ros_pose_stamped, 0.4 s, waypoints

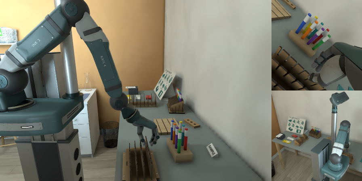R -28 504 119, 1 3 -100, -17 99 3, 15, tips 15 32 124, 21 62 126, 4 62 125. Base. Camera 636 496 534, -96 -6 -26, -5 100 -2
pose: {position: {x: -0.0278, y: 0.5039, z: 0.1192}, orientation: {x: -0.085, y: 0.996, z: 0.014, w: 0.008}}
gripper: {position: 0.0147}
thumb: {thumb_x: 0.0150, thumb_y: 0.0321, thumb_z: 0.1242}
index: {index_x: 0.0206, index_y: 0.0619, index_z: 0.1256}
middle: {middle_x: 0.0042, middle_y: 0.0618, middle_z: 0.1254}
base: {forward: 0.0000, left: 0.0000, turn_left: 0.000}

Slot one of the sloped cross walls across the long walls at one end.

pose: {position: {x: 0.0075, y: 0.4720, z: 0.1325}, orientation: {x: -0.330, y: 0.920, z: -0.153, w: 0.148}}
gripper: {position: 0.0151}
thumb: {thumb_x: 0.0151, thumb_y: 0.0318, thumb_z: 0.1243}
index: {index_x: 0.0206, index_y: 0.0621, index_z: 0.1257}
middle: {middle_x: 0.0046, middle_y: 0.0617, middle_z: 0.1254}
base: {forward: -0.0001, left: 0.0000, turn_left: 0.000}
